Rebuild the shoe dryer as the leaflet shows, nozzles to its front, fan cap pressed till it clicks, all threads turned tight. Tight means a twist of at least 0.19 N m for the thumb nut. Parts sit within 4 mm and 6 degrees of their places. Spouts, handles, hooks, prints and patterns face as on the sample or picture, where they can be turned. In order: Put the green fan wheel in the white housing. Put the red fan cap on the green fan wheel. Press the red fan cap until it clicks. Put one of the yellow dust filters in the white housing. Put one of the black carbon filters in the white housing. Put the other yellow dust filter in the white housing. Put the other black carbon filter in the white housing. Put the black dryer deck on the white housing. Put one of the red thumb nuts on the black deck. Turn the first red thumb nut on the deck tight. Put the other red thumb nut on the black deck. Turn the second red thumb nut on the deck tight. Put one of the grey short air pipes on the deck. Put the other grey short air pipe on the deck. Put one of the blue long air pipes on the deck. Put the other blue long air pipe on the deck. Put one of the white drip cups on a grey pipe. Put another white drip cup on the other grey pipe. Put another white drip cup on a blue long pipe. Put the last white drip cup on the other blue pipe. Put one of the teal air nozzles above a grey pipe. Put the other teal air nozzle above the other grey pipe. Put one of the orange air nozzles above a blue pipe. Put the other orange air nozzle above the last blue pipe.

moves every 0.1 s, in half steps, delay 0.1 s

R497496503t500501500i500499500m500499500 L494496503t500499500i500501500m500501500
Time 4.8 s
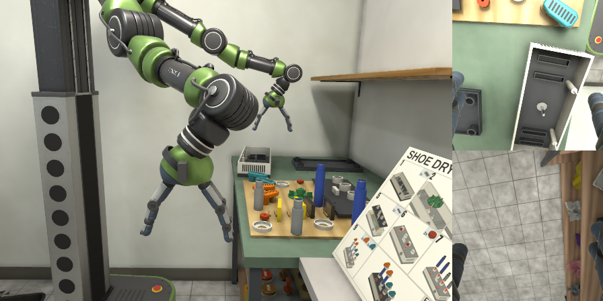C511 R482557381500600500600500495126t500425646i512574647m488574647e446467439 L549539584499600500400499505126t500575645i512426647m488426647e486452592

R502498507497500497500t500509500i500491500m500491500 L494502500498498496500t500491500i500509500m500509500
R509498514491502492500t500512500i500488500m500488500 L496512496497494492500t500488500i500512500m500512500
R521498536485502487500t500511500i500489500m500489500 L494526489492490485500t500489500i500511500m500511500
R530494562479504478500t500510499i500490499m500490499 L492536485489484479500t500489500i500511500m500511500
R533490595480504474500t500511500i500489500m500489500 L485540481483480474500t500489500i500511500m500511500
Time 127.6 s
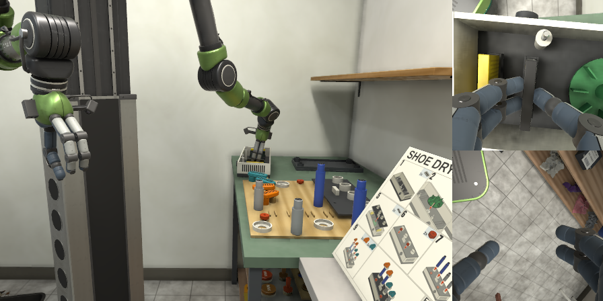C511 R426533393529593476572463441060t500461645i512538646m488538646e355470449 L534576596479598498514505599007t500513645i512489646m488489647e492487519

L499502499
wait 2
Lt500495498i500505498m500505498
L499500499t500498499i500502499m500502499
L499498499t500501500i500499500m500499500
L500494497t500502500i500498500m500498500
L500480497t500503500i500497500m500497500
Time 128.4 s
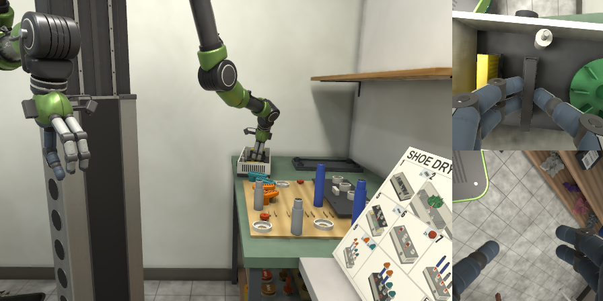C511 R426533393529593477572463441060t500461645i512538646m488538646e355470449 L534576596479598498514505599009t500514645i512487647m488488647e492487519

L500462497500498500500t500504500i500496500m500496500
L505446494503490500500t500503500
L512440487507478498500m500497500
L520448481510466498500
L524464476510458498500
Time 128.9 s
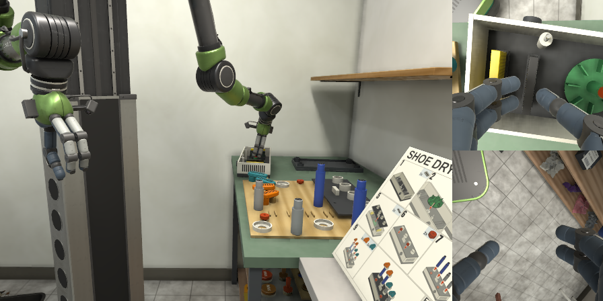C511 R426533393529593476572463441060t500461645i512538646m488538646e355470449 L536567594480598498504503600017t500518645i512483647m488483647e490488516

L527480476510454498500
L530488476510452498500
L530492476510452498500
L529492475510450498500
L527494473510450498500
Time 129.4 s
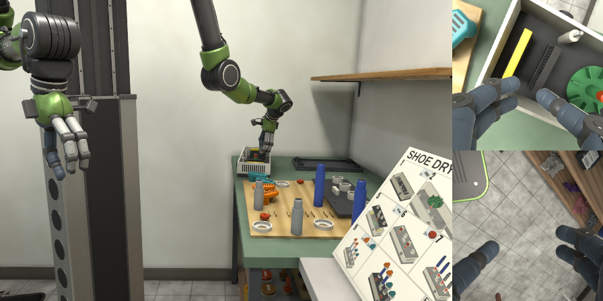C511 R426533393529593476572463441060t500461645i512538646m488538646e355470449 L541564590482598499474496597018t500518645i512483647m488483647e494487517

L529494475511452497500
L529496475510452495500
L529498475508452497500
L529498475508450497500
L527500473508452497500
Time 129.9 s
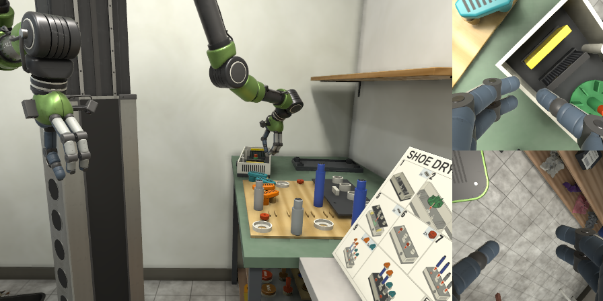C511 R426533393529593477572463441060t500461645i512538646m488538646e355470449 L548564585484599500439491579018t500518645i512483647m488483647e503484520

L527500473508452497500
L526500472508452497500
L526500472507450498500
L524498473506450497500
L524500473506450497500
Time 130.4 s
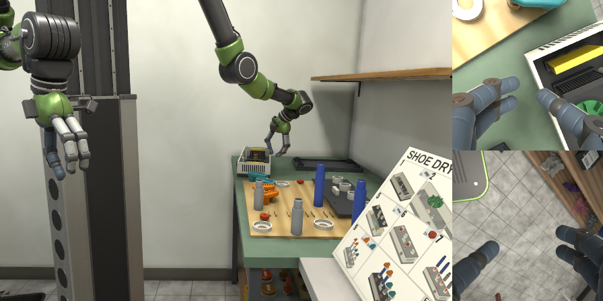C511 R426533393529593477572463441060t500461645i512538646m488538646e355470449 L554564579486599501416488552018t500518645i512483647m488483647e510480523

L523500472507452495500
L523500469507452495500
L520500469506452497500
L521500471506450497500
L520500469506450497500
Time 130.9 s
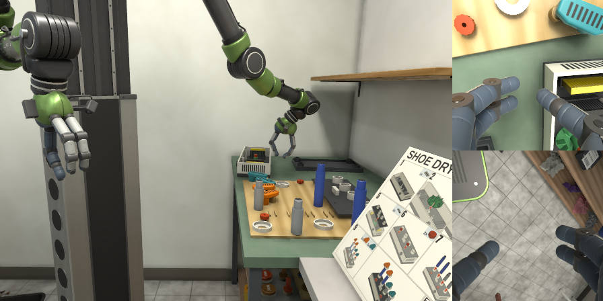C511 R426533393529593477572463441060t500461645i512538646m488538646e355470449 L558565574489599501403489523018t500518645i512483647m488483647e515477525

L521500468506450497500
L518502468506452497500
L520502469504452496500
L518502468503452497500
L518502468503450497500
